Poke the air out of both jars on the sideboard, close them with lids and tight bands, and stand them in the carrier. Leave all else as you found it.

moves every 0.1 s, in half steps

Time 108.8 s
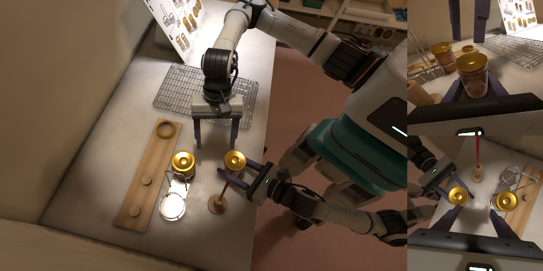C561 R510647324505596472400506503090e534593412 L521670319428537558563500578061e641664268

R434516543514534498500
R435518542514534498500
R435516542513536499500e495490489
R436516543513536499500e493488487
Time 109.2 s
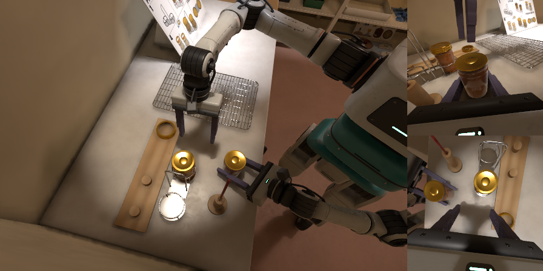C561 R495651334501598482405507530090e533592410 L521670319428537558563500578061e641664268

R436514543513536499500
R436516543513534499500
R435516542513534499500
R436516543513536499500
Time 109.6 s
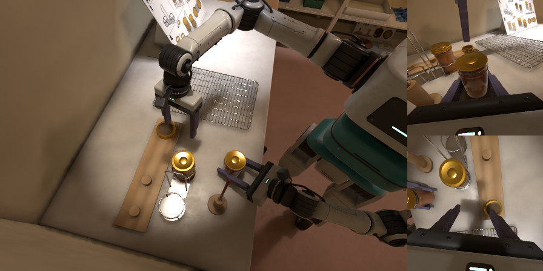C561 R481654343499600491416504554090e531591406 L521670319428537558563500578061e641664268

R439516541511534498500
R445514538511530498500
R460510527508522500500
R474506516506514500500
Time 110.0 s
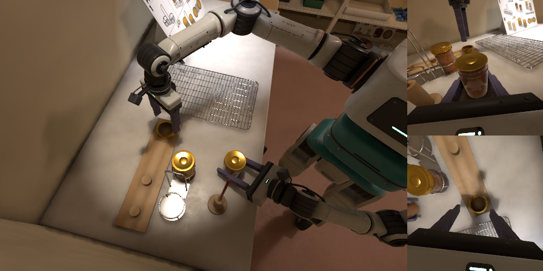C561 R470657351500600498430501572090e528590399 L521670319428537558563500578061e641664268

R487502507
R494500503501502501500
R499500501
hold
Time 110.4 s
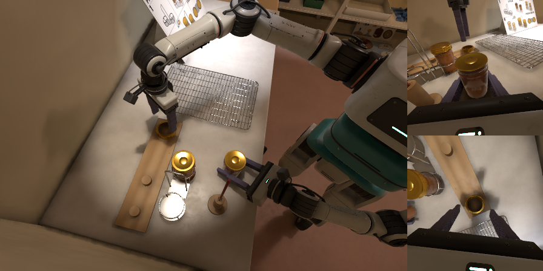C561 R468657352500600500433500574090e528589398 L521670319428537558563500578061e641664268

hold
hold
hold
R500508500500500500496
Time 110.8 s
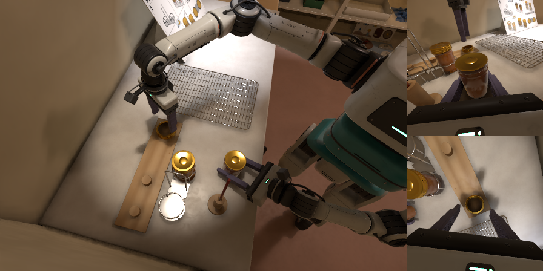C561 R468657352500600500433500574090e528589398 L521670319428537558563500578061e641664268

R500520497
R500536497
R500544497e497506497
R500544497e497506497
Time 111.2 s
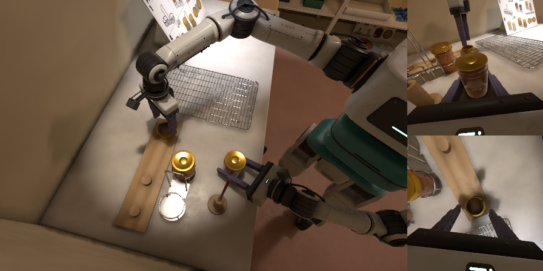C561 R468664352500600500433500574086e527591398 L521670319428537558563500578061e641663268

R500540497e497508497
R500534497e499504496
R499524499e500502497
R499514499e501504501
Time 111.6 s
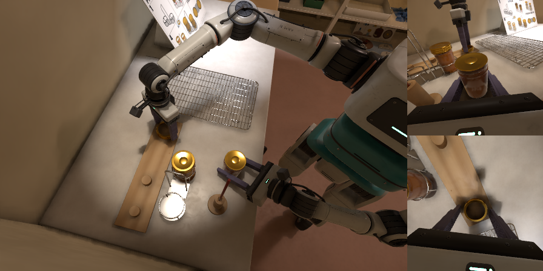C561 R468671351500600500432500574086e527592397 L521670319428537558563500578061e641664267

R500510500
hold
R500502500
R500502500500500500460
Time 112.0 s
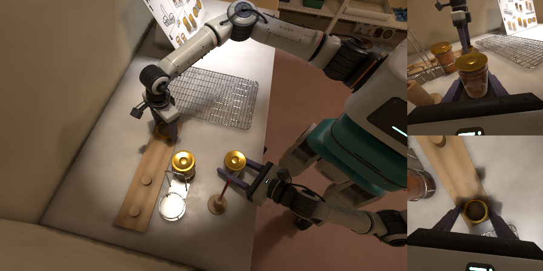C561 R468673351500600500432500574086e527592397 L521670319428537558563500578061e641664268

R499500501500500500460
R500500500500500500460
R500500500
R500500500500500500460
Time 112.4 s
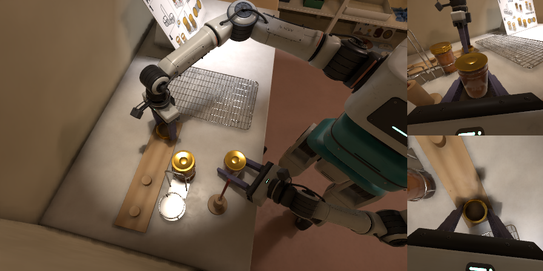C561 R468673351500600500432500574072e527592397 L521670319428537558563500578061e641664268

R500500500500500500490
R500498500500500500490
R500486500500500500490
R500470500
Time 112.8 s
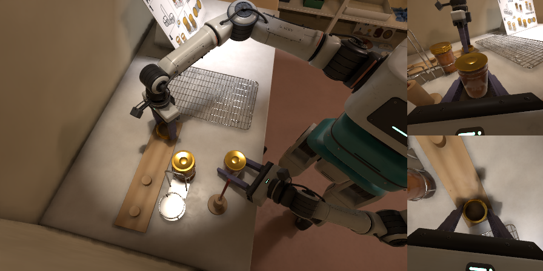C561 R468672351500600500433500574072e527592397 L521670319428537558563500578061e641664268

R500444497500498500500
R503426492501496499500
R511426479501488499500
R515436467500480500500
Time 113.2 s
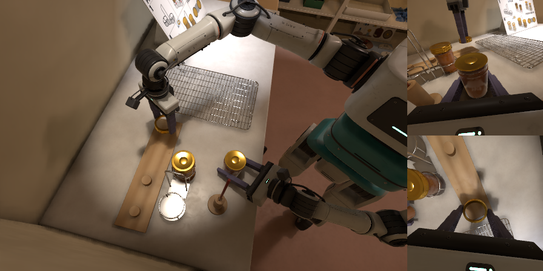C561 R469658349500600500429500571072e527589397 L521670319428537558563500578061e641664268

R521452453500472500500
R527462441501466499500
R529468434501462499500
R529468434500462500500
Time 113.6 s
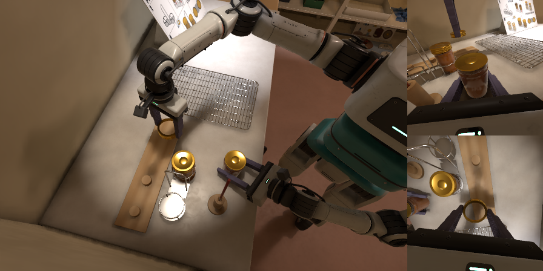C561 R475648337500600500414500551072e526585392 L521670319428537558563500578061e641664268

R529470437500462500500e497476467
R530468436499462499500
R532470437499462499500
R533474442500462500500
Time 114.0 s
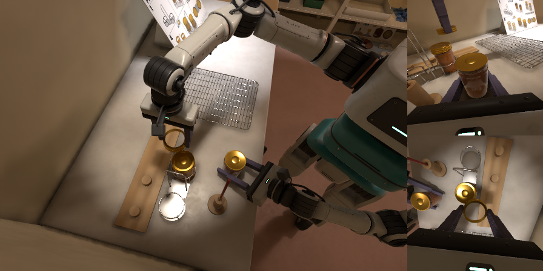C561 R482641323500600500403500525072e525580384 L521670319428537558563500578061e641664268

R540480452500462500500
R545486460499462499500
R552492473499462499500
R557498482500462500500
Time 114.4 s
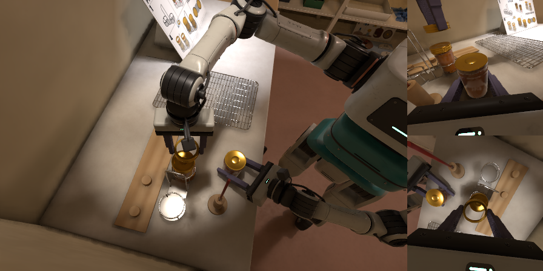C561 R491638315500600500400500495072e525579382 L521670319428537558563500578061e641664268

R564504492500462500500
R569508498500462497500
R571510499500462497500
R571512499500462497500e505498517
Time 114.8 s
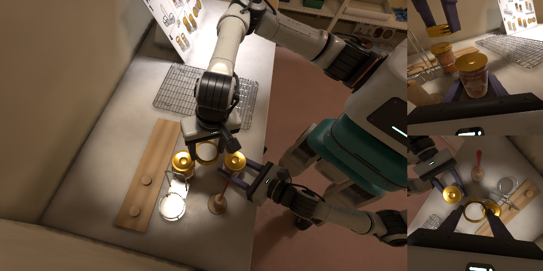C561 R506639314499600500406499467072e526580386 L521670319428537558563500578061e641664268

R571512499501462499500
R569512501501462499500
R566512501499464499500
R559516502499468499500
